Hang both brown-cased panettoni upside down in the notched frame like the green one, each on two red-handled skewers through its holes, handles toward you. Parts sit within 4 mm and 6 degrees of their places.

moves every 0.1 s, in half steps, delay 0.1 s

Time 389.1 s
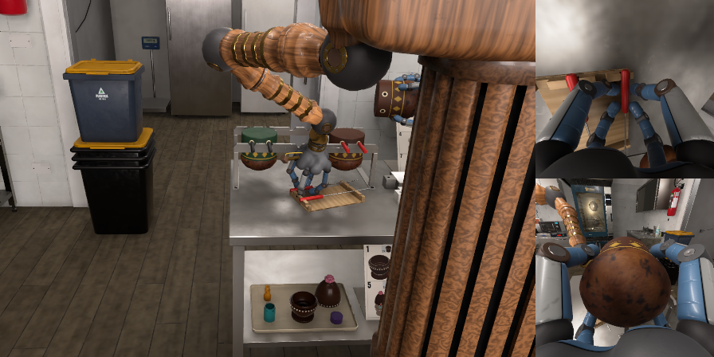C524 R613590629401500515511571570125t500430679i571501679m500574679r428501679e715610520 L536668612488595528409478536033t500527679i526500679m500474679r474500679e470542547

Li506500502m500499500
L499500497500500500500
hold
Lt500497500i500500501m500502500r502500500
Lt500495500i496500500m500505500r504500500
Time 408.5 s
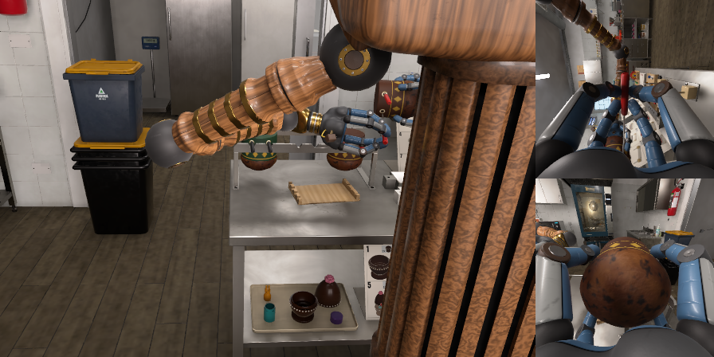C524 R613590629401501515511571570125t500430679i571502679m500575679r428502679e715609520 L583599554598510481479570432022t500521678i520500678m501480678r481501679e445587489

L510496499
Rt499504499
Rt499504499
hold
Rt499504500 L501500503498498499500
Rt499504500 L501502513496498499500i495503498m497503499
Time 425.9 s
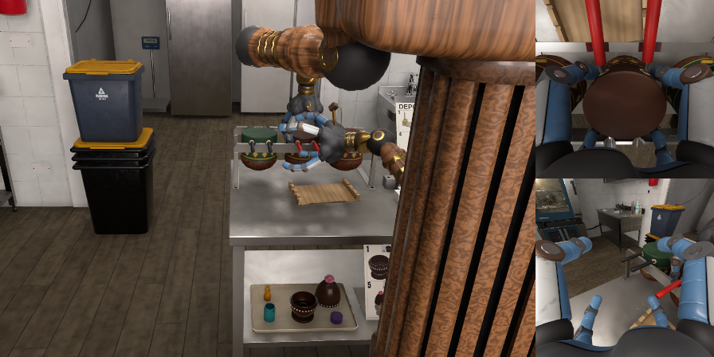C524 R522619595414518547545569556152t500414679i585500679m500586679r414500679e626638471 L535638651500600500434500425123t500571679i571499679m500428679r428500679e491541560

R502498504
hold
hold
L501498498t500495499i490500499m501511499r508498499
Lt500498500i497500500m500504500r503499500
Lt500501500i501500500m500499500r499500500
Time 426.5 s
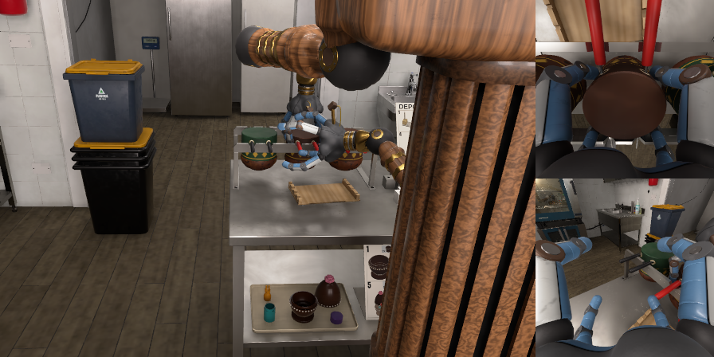C524 R522619596414518547545569556152t500414679i585500679m500586679r414500679e624637472 L535638651500600500434500425123t500571679i571499679m500428679r428500679e491541560

Lt500501500i501500500m500499500r499500500
Lt500502500i501500500m500498500r498500500
L504498498t500502500i502500500m500498500r498500500
Lt500506500i505500500m500495500r494500500
Lt500508500i507501500m500494500r493500500
Lt500506500i505501500m500496500r495500500
L502498497t500502500m500499500r499500500
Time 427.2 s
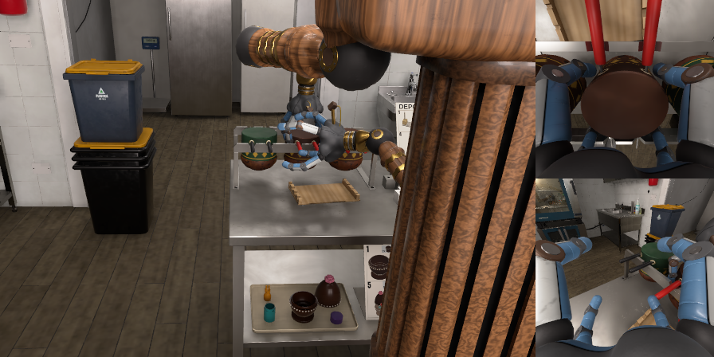C524 R522619596414518547545569556152t500414679i585500679m500586679r414500679e624637472 L535638651500600500434500425137t500578679i578499679m500421679r421500679e491541560

R503498495 L502494497
R506498477e526508498 L502476497t500499500
R510498456 L502456497
R524496446 L502440497e501470503
R534492441 L502432497e502466504
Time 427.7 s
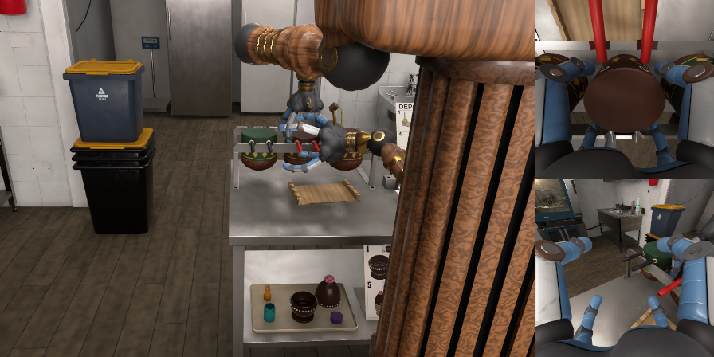C524 R523619592414518547545569556152t500414679i585500679m500586679r414500679e631639471 L535633651500600500434500425140t500580679i580500679m500420679r420500679e490539559

R540490443 L501430498e500468500
R541490446 L501434498e499470502
R535492451e606494525 L501440498e503472502
R528496461e572494512 L504452498e506480502
R518496473 L502468497e509488504
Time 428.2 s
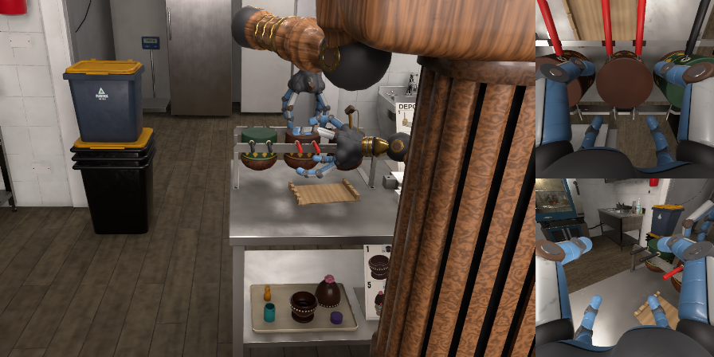C524 R532617579414518548545569556152t500414679i585500679m500586679r414500679e664642476 L535617651500600500434500425140t500580679i580500679m500420679r420500679e488528559

R507498486
L501496498
hold
hold
hold
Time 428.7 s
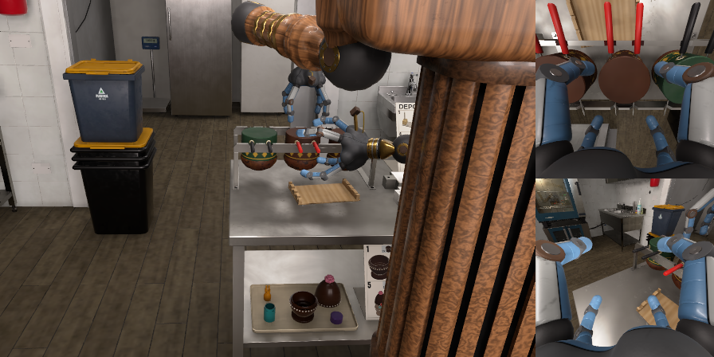C524 R535617574414518547545569556152t500414679i585500679m500586679r414500679e670641477 L535612651500600500434500425140t500580679i580500679m500420679r420500679e488526559

hold
hold
hold
hold
hold
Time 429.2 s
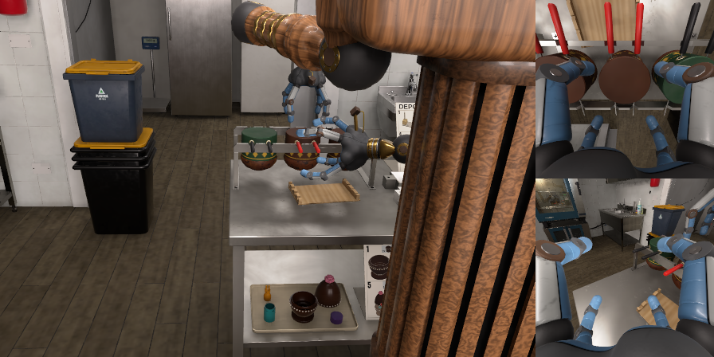C524 R535617574414518547545569556152t500414679i585500679m500586679r414500679e670641477 L535612651500600500434500425140t500580679i580500679m500420679r420500679e488526559

hold
hold
hold
hold
hold
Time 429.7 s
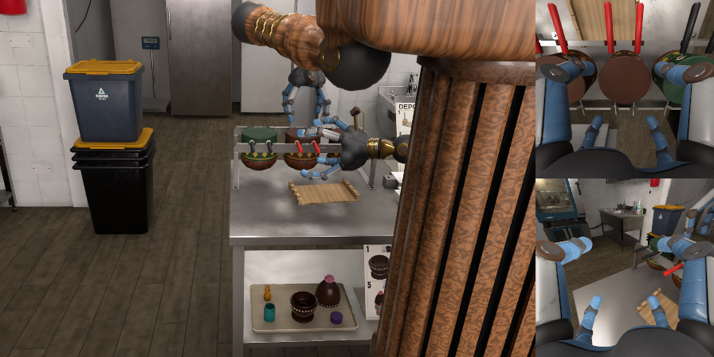C524 R535617574414518547545569556152t500414679i585500679m500586679r414500679e670641477 L535612651500600500434500425140t500580679i580500679m500420679r420500679e488526559

done
